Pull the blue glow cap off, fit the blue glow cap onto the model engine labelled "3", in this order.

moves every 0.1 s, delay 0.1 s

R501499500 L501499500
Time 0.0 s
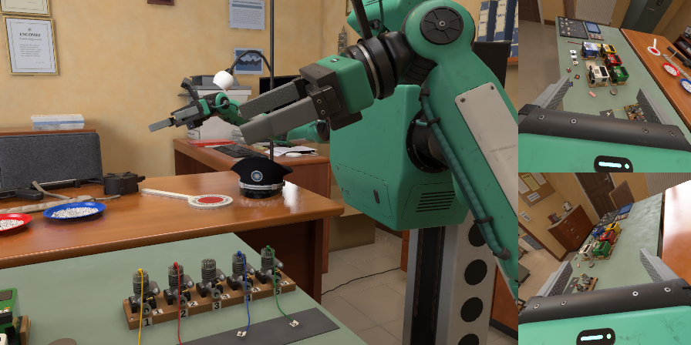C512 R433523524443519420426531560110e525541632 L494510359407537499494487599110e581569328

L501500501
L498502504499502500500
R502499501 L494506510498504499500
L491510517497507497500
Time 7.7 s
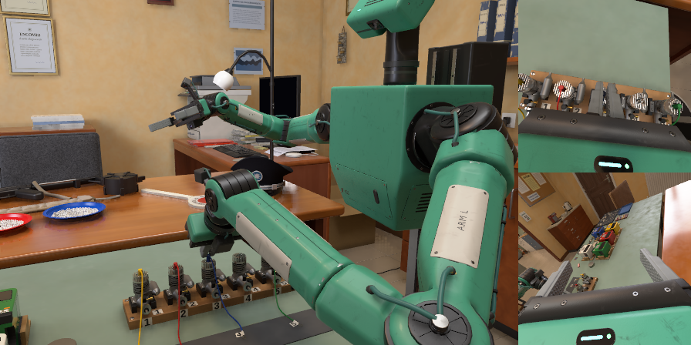C512 R433523524443519420426531560110e525541632 L471584443470573562590500544006e544569341

L501506499
L501507499
hold
hold
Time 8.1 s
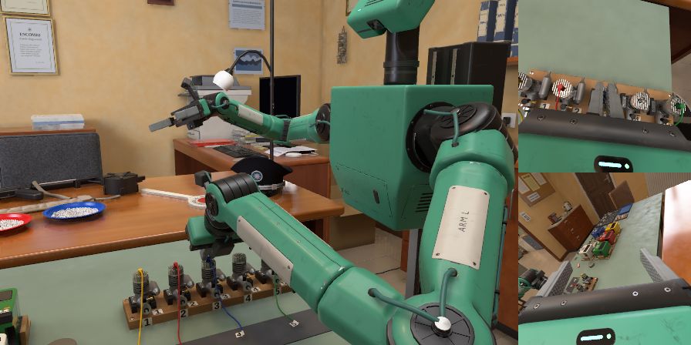C512 R433523524443519420426531560110e526541632 L471585443470573562590500544006e545570340

L501502500
L501500500500500499516
hold
hold
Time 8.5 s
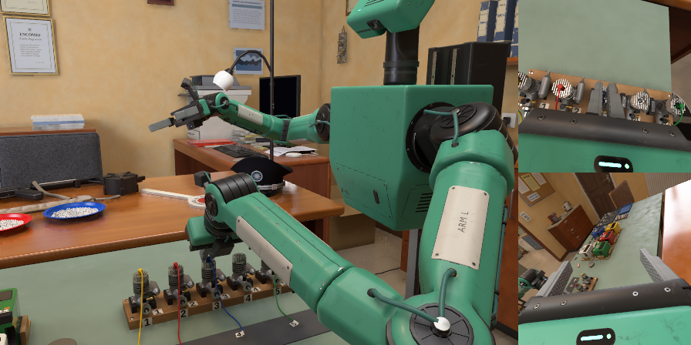C512 R433523524443519420426531560110e525541632 L471585443470573562590499544019e545570341

hold
L502498499500500500504
L503493496
L504487492500500501519
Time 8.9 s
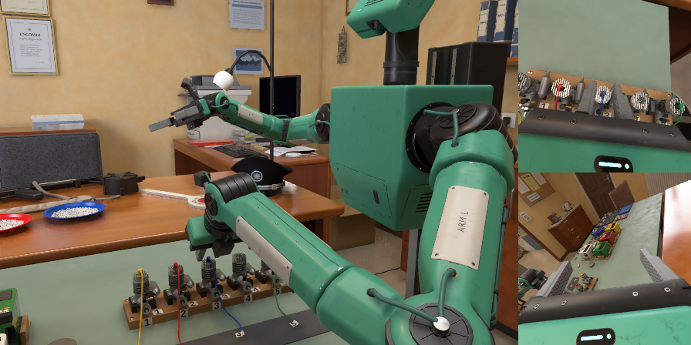C512 R433523524443519420426531560110e525541632 L471585443471573562590499544026e545570341

L507478486
L510469481500500500535
L511463478
L512462478500500500540
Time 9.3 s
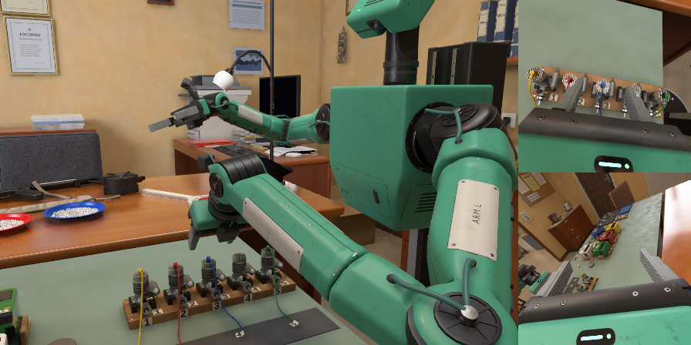C512 R433523524443519420426531560110e525542632 L474574436470573562590500544077e548565336

L510468481500500500530
L508477486
L504488493
hold
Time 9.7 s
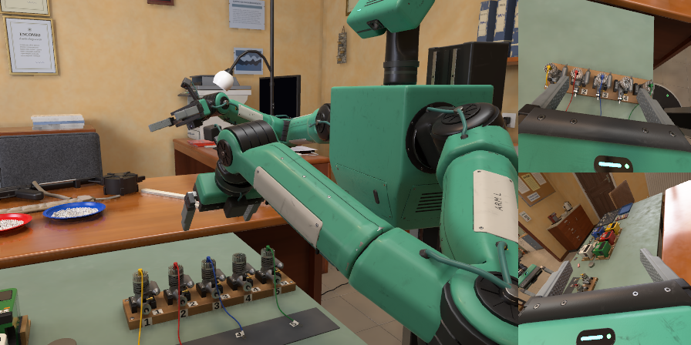C512 R433523524443519420426531560110e526542632 L478561429470573562590500544110e552557331

L501499500
Le500496499
hold
hold
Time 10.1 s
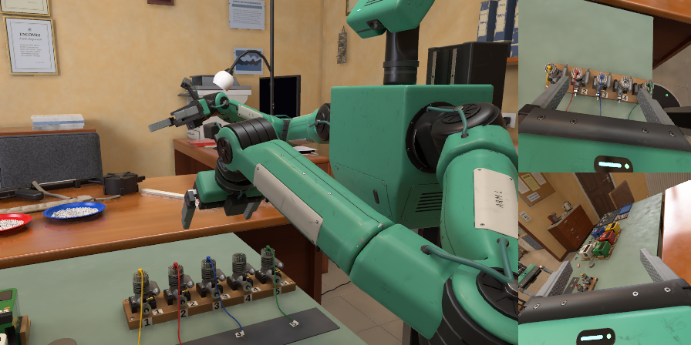C512 R433523524443519420426531560110e525541632 L478561429470573562590500544110e552556331

hold
hold
hold
hold
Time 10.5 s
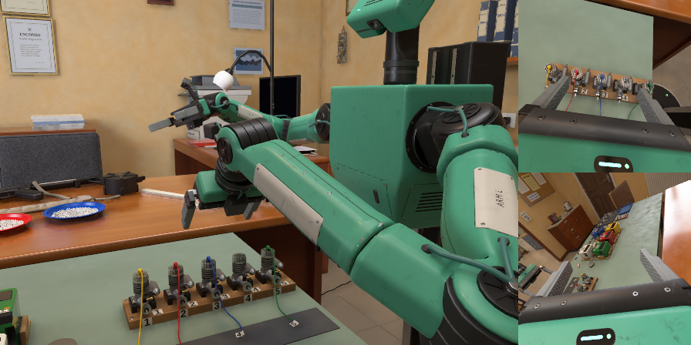C512 R433523524443519420426531560110e526541632 L478561429470573562590500544110e552556330

hold
hold
hold
hold
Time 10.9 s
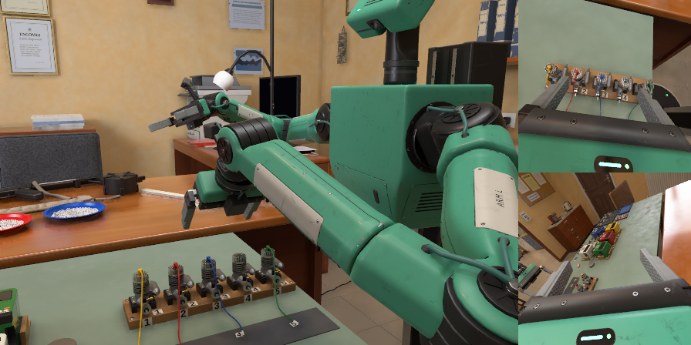C512 R433523524443519420426531560110e526541632 L478561429470573562590500544110e552556330

done
